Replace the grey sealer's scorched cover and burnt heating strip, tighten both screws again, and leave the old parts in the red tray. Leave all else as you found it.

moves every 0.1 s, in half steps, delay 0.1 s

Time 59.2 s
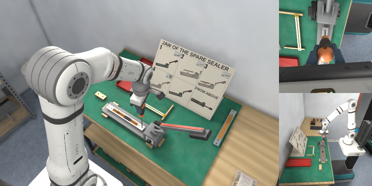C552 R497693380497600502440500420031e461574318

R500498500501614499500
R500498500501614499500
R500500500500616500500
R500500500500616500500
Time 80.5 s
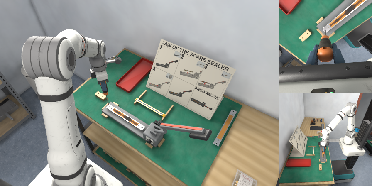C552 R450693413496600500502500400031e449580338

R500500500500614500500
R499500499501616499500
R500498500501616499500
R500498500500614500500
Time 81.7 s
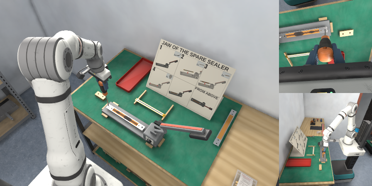C552 R450693413503600502438500579031e447579336

R501498499503616500500
R500500500501616501500
R500500500500616500500
R500500500501608499500
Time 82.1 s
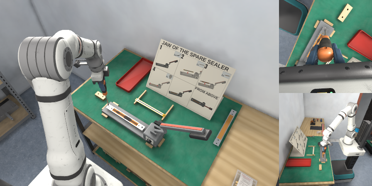C552 R450693413504600499520500598031e447580338

R499508499501568499500
R499514499500516500500
R500512500500454500500
R500506500500408500500
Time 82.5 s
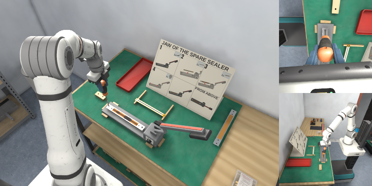C552 R450694413504600499535500594031e447580339

R500506500499388501500
R500506500499384501500
R500506500499382501500
R500506500500382500500
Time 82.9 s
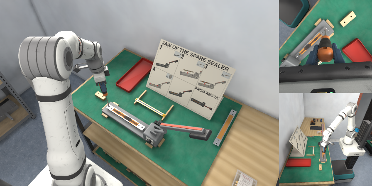C552 R450694413503600502453500588031e447579337

R500506500499384501500
R500506500499384501500
R500506500499382501500
R500506500500382500500
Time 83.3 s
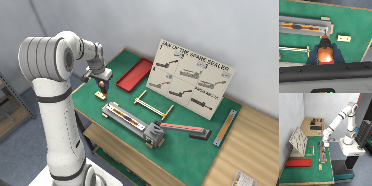C552 R450694413500600504401500510031e448579337

R499506501500382500500
R499506501500382500500
R499506499500382500500
R499506499500382500500
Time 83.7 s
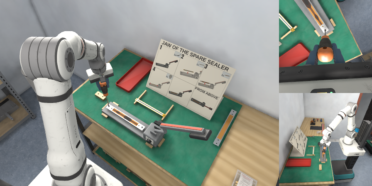C552 R450694413498600503421500439031e448579337

R500506500499384501500
R500506500497384500500
R500506500500382500500
R499506499500382500500
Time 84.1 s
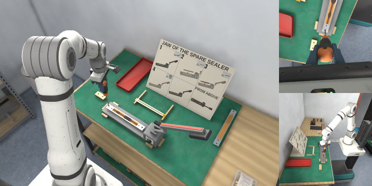C552 R450694413496600500496500400031e449580338

R500506500499382501500
R500506500499382501500
R500506500499382501500
R500506500500390500500
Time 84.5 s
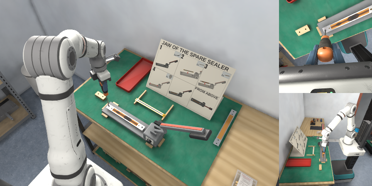C552 R450694413498600497574499432031e448580340

R500506500500432500500
R500506500500474500500
hold
hold
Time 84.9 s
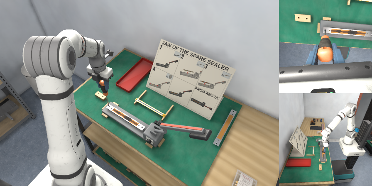C552 R450694413499600496591499458031e448581340

R500496500
R500490500500508500500
R500488500501548501500
R500494500503590500500
R500498500501610499500
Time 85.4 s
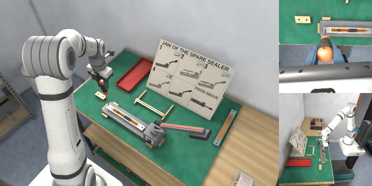C552 R450693413498600497577500437031e449580338

R500500500500614500500
R500500500500616500500
R501500499500616500500
R500498500501616499500
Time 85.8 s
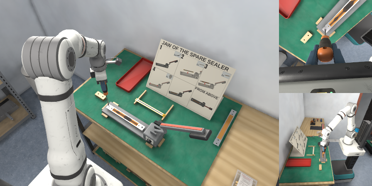C552 R450693413496600499502499400031e449579337

R499498499501616499500
R499498499500614500500
R500500500501614501500
R501500501503616500500
